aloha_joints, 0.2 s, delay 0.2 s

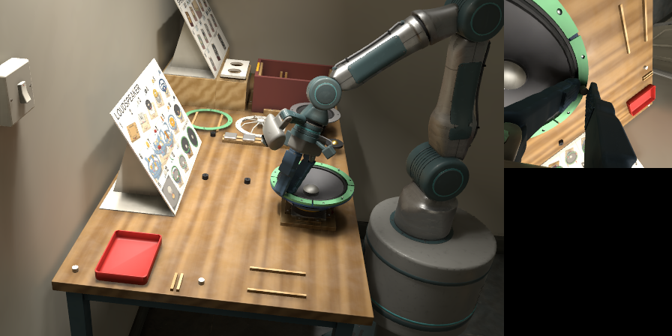R joints -36 -3 129 20 35 47, 347 294 109, 16 36 -92, 39 83 40, 15. Torso joints 15. Base. Camera -15 1319 762, 35 -80 -49, -90 -44 8
[-0.635, -0.053, 2.259, 0.352, 0.604, 0.812, 0.16, 0.015, 0.000, 0.000, 0.000]

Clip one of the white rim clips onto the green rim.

[-0.636, -0.060, 2.256, 0.346, 0.613, 0.819, 0.17, 0.015, 0.000, 0.000, 0.000]
